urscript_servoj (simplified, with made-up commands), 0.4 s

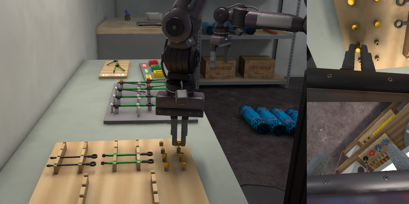R joints -16 5 -15 114 1 -97 14, 352 -148 81, 0 0 -100, 0 100 0, 110. L joints 65 113 -130 105 -26 -4 17, 98 538 49, 0 0 -100, 86 51 0, 10. Torso joints 819. Base. Camera -298 1130 412, 59 -73 -35, -78 -63 0
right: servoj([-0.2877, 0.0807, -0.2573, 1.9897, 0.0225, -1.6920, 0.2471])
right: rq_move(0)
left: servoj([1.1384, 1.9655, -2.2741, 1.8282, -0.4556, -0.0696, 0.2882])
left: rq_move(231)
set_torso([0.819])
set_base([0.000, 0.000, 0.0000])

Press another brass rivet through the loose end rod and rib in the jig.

right: servoj([-0.2857, 0.0805, -0.2580, 1.9881, 0.0225, -1.6930, 0.2476])
left: servoj([1.1255, 2.0394, -2.1195, 1.9329, -0.6070, -0.1011, 0.4078])
left: rq_move(255)
set_base([0.000, 0.000, 0.0002])
